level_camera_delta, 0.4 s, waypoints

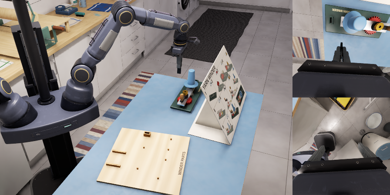R -768 600 712, 0 100 0, -91 0 -41, 110. L 151 766 1409, -1 100 0, -39 0 -92, 7. Base. Camera 1768, -2 57 82, 100 4 0

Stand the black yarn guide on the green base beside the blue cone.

R500500500 L585531517501504499493 B500500500
